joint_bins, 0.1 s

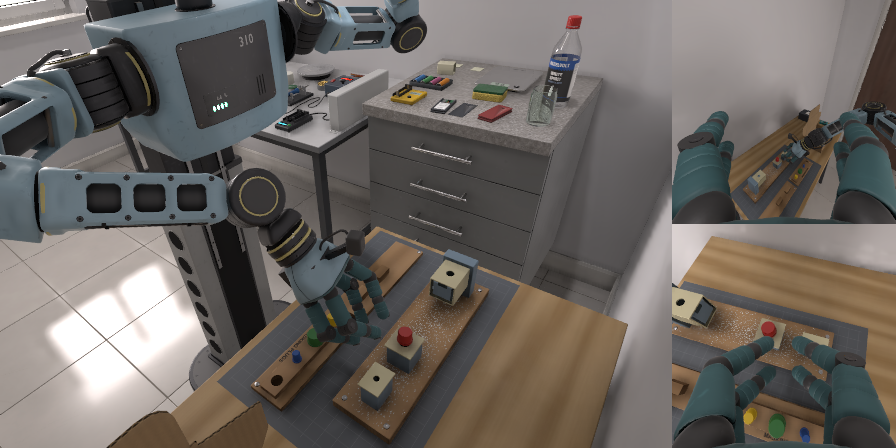R joints 99 61 -115 121 -130 49 -29, 528 -185 97, 60 18 -78, 29 -96 0, 18, tips 18 -18 130, 19 16 130, -19 17 130, -19 -17 130. L joints 52 65 7 143 -81 59 -61, 342 117 515, 60 -80 -9, -80 -60 4, 112, tips 19 66 131, 19 -66 131, -19 -66 131, -19 66 131. Torso joints 710. Base. Camera 748 -482 534, -53 61 -59, 79 61 -7

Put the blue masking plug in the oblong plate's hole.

126 143 125 137 123 124 121 41 128 126 129 128 133 129 128 132 130 128 123 129 128 128 128 128 128 128 128 255 128 128 128 128 128 128 128 128 128 128 128 128 128 128 128 128
